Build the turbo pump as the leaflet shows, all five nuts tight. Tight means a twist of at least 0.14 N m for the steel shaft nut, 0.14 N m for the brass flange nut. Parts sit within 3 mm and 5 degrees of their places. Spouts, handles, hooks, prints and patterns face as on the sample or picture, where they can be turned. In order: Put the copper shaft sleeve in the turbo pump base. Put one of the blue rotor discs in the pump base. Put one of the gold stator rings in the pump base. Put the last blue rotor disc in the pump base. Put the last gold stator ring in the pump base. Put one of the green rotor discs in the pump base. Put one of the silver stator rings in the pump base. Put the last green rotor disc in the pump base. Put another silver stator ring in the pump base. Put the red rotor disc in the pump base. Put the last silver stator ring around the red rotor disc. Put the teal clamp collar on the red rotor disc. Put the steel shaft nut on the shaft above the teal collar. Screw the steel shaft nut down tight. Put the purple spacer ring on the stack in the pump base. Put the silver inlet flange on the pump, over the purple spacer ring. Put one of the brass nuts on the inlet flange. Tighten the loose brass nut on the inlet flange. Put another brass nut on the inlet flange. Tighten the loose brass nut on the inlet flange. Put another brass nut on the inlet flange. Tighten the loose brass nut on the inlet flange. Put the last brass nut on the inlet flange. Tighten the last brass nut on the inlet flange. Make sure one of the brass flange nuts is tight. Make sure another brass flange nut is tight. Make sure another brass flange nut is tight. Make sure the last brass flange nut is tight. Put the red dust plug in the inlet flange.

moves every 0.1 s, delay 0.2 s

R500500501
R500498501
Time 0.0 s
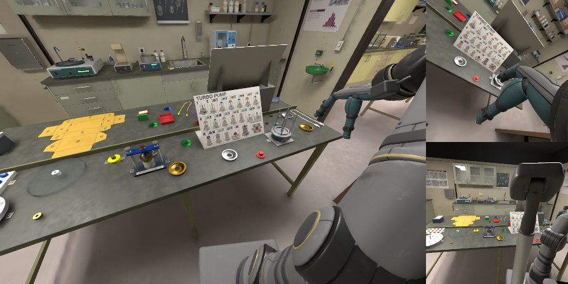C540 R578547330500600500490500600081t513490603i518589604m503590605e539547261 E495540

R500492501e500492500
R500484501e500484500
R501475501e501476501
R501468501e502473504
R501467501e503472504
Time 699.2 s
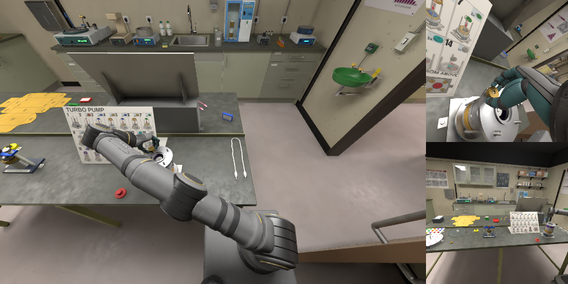C550 R435620346503600504565495576024t512521604i520557605m505558605e486582282 E500550

R503496500500450500500i500504500m500504500
R503498499500437500500
R502500499499429500500t501499500
R502501499499426500500
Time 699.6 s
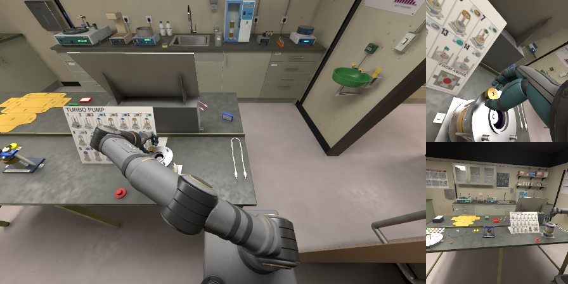C550 R435619347502600505530495595032t512517604i520562605m505562605e492569275 E500550

R501501499500430501500
R501499500500436501500
R501499501500440501500
R502498503500441501500
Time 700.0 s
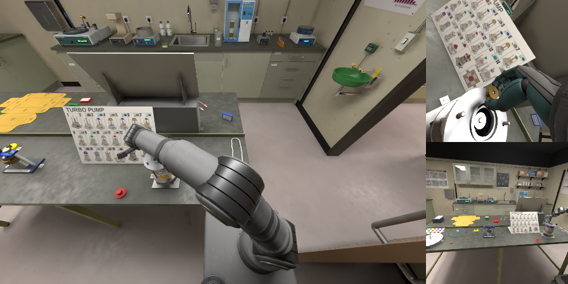C550 R435620346499600503451496587033t513516604i520562605m505562605e509554275 E500550

R502498504500441502500
R501497503499437502500
R500497502498432502500
R500498502498433502500
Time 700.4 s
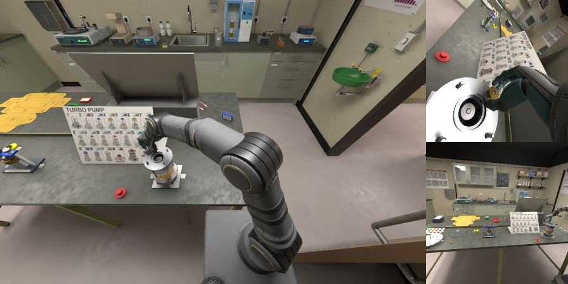C550 R435620346498600503407497537033t513516604i520562605m505562605e519553287 E500550

R501501503498441502500
R503502503498459502500
R503502502498478501500
hold
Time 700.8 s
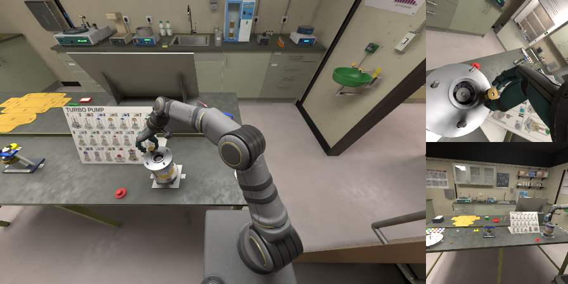C550 R435620346496600500406496467033t513516604i520562605m505562605e519563304 E500550

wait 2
R501500500500500500500t500502500i500498500m500498500
Rt500505500i500495500m500495500
Rt500505500i500495500
Rt500505500i500495500m500495500
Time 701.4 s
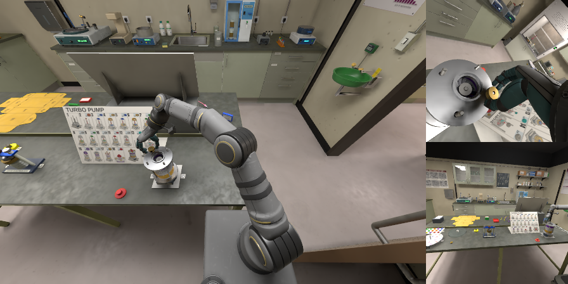C550 R435620346496600498411495455033t513517604i520562605m505562605e517569309 E500550

Rt500503499i500499499m500499499
Rt500508498i499497499m500497499
Rt501511497i499496499m500496498
R501499500500501500500t501508498i499497499m500498499
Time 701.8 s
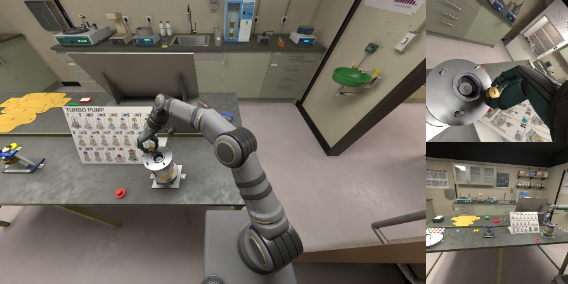C550 R435620346496600498411495455023t513521604i520557605m505557605e517569309 E500550

R501499500500502500500t501509498i500497499m500498499
R501499500500504500500t501511497i500496499m500497499
R501499500500507500500
R500499499500518500500t501512497i499494499m500495499
R500499499500532500500t502514496i499493498m500494498
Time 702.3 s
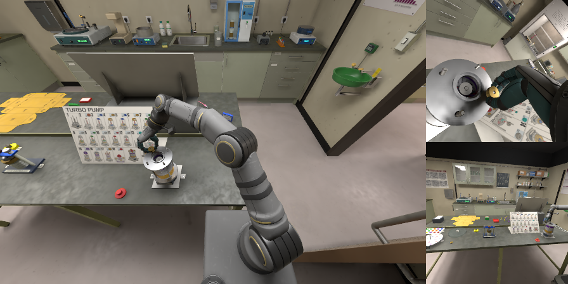C550 R435621346496600498410495457021t513522604i520556605m505556604e517569308 E500550

R500499499500549500500t502515496
R501499499500562500500t502517495i499493498
R501500499501567500500
R501500499501565500500
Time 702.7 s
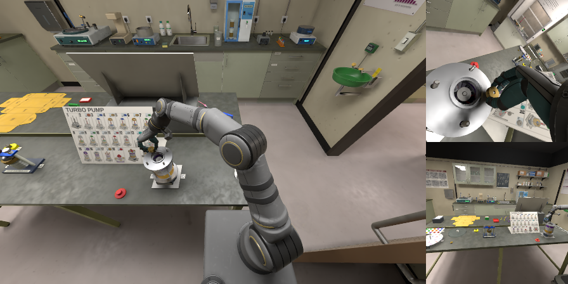C550 R435621346496600499401496485020t512522604i520555605m505555604e520561302 E500550

R501500499501561501500m500494498
R501499500501559501500
R500499500501560501500t505515496e465505458
R500499501501564500500
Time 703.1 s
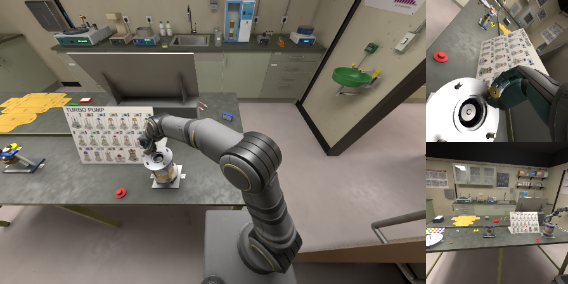C550 R435621346497600502417497555019t511524604i520555605m505555604e518552286 E500550

R500499501502569500500
R500498501502573500500
R500498502503575499500
R500498501502569499500
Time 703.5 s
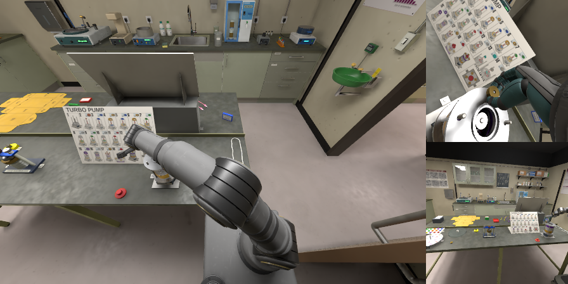C550 R435621346499600503472497596019t512523604i520556605m505555604e506556274 E500550

R500499501502560499500
R501499500501543500500
R501500500501526500500
R502499500500511500500
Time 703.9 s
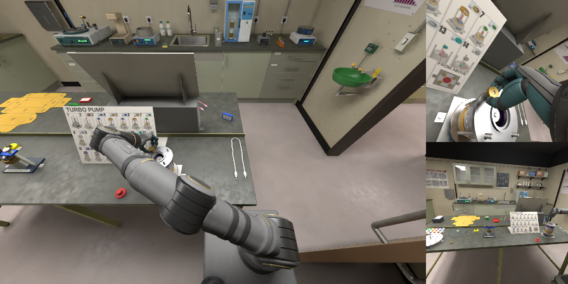C550 R435620346502600504549495587020t512523604i520555605m505555605e489573277 E500550

Rt504514496i499494498m500495498
hold
Rt503513496
R501499501t503514496i499493498
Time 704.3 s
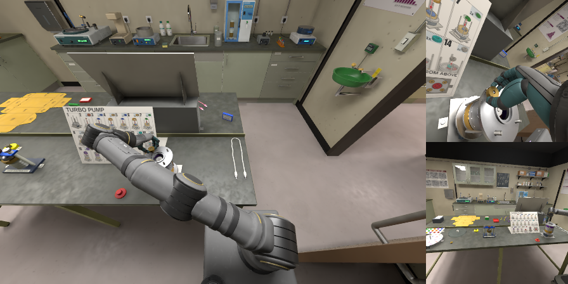C550 R435621346503600504567495574020t513523604i520556605m505555605e486582283 E500550

Rt503515496i499492498m500494498
Rt501508498i499496499m500497499
R501499501500499500500t500499500i499500500m500499500
R501498501500497500500i500501500m500501500
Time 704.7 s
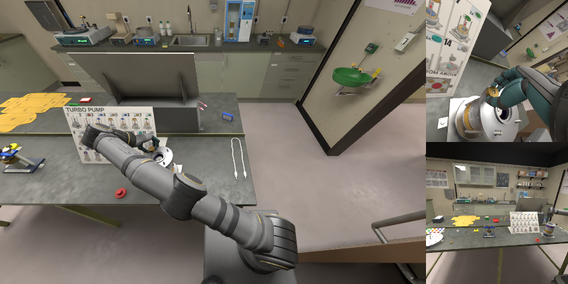C550 R435621346503600504567495574020t513523604i520556605m505555605e486583283 E500550

R501497501500494500500t500499500i500502500m500502500
R501496501500485500500t500499500i500502500m500503500
R501496501500472500500t500498500i500503500m500503500
R502496500500456500500t501496500m500504500
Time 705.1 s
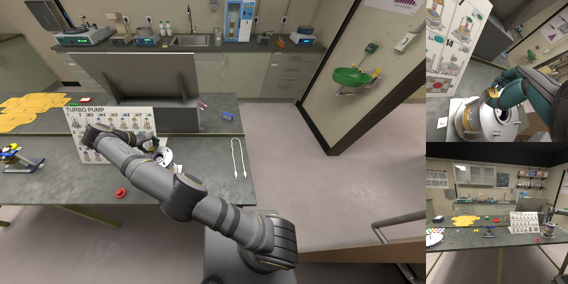C550 R435620346503600504564495577024t513521604i520558605m505557605e486581282 E500550

R503498499500442500500
R503499499500432500500i500501500
R502501499499427500500t500499500i500501500m500501500
R502501499499428501500t499499500i500502500m500501500
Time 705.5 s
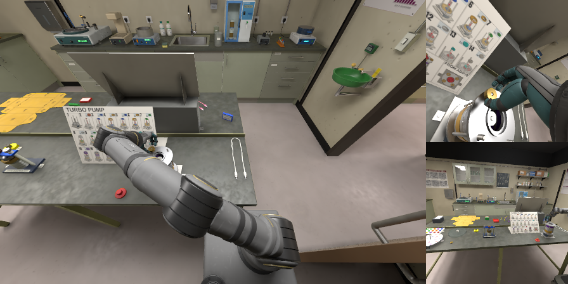C550 R435619347501600505519495598031t514517604i520560605m505561605e494566274 E500550

R501500500500432501500
R501499501500436501500
R501498502501439501500
R501498503500440501500
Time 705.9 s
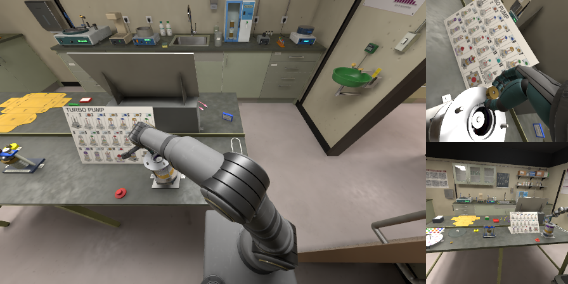C550 R435620346499600503442497581033t513516604i520562605m505562605e511553276 E500550

R501497503499438502500
R501497503498433502500
R501498503498433503500
R501500503498438503500
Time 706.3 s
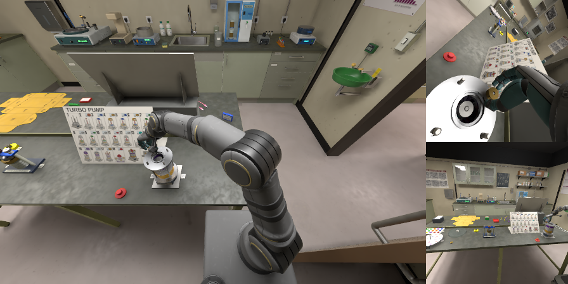C550 R435620346498600503403497525033t513516604i520562605m505562605e520554290 E500550

R502502502498453502500
R502502502498472501500
hold
hold
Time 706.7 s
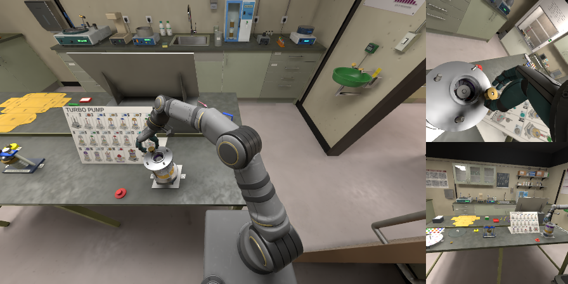C550 R435620346495600499408495460033t513516604i520562605m505562605e518566306 E500550

R502499500
hold
Rt500503500i500498500m500498500
Rt500505500i500496500m500495500
Rt500505500
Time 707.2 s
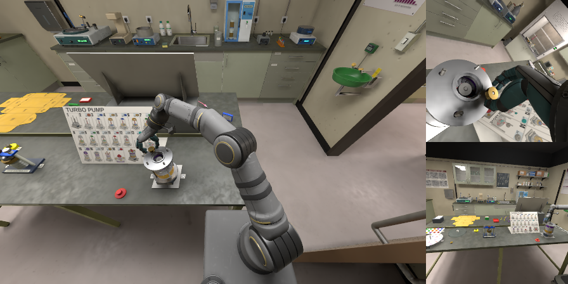C550 R435620346495600498411495455033t513516604i520562605m505562605e516569309 E500550

Rt500504500i500496500m500495500
Rt499500500i500501500m501500500
Rt500504499i500499500m500499499
Rt501511497i500497499m500496498
Rt502517495i499493498m499493497
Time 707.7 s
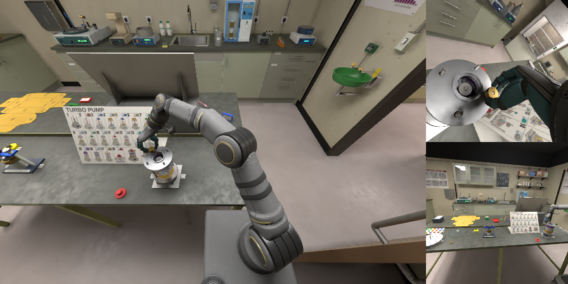C550 R435620346495600498411495455025t513520604i520558605m506557605e516569309 E500550

hold
R501499500500501500500t501515496i499494499m500492498
R500499500500502500500
R501499500500505500500m500493498
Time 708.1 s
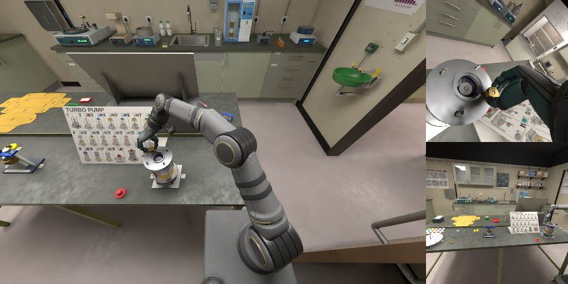C550 R435620346496600498411495455020t513523604i519556604m505556604e516569309 E500550

R501500500500509500500
R501500500500521500500e508478482
R501500499500535500500
R501500499500552500500
